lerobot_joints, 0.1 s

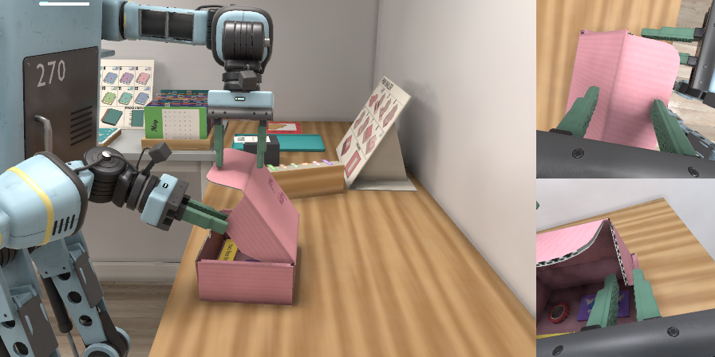R joints 27 44 -60 127 -23 -63 71, 429 -155 145, 91 15 -39, 16 -99 -1, 18. L joints 93 9 -89 85 88 -75 -8, 442 -69 229, 2 -25 -97, -99 -11 1, 61. Torso joints 519. Base. Camera 652 -952 494, -17 94 -31, 98 18 1
{"right_j1.pos": 26.6, "right_j2.pos": 43.9, "right_j3.pos": -60.3, "right_j4.pos": 127.3, "right_j5.pos": -22.6, "right_j6.pos": -63.0, "right_j7.pos": 71.3, "right_grip.pos": 17, "left_j1.pos": 92.5, "left_j2.pos": 9.1, "left_j3.pos": -89.2, "left_j4.pos": 85.4, "left_j5.pos": 87.8, "left_j6.pos": -75.1, "left_j7.pos": -7.6, "left_grip.pos": 55, "t1.pos": 518.7, "forward.pos": 0.0, "left.pos": 0.0, "turn_left.pos": 0.0}

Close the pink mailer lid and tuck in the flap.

{"right_j1.pos": 33.6, "right_j2.pos": 54.3, "right_j3.pos": -61.7, "right_j4.pos": 129.0, "right_j5.pos": -5.2, "right_j6.pos": -56.4, "right_j7.pos": 63.9, "right_grip.pos": 17, "left_j1.pos": 92.3, "left_j2.pos": 8.9, "left_j3.pos": -89.2, "left_j4.pos": 84.8, "left_j5.pos": 87.8, "left_j6.pos": -75.1, "left_j7.pos": -8.0, "left_grip.pos": 55, "t1.pos": 519.2, "forward.pos": 0.1, "left.pos": 0.1, "turn_left.pos": 0.0}
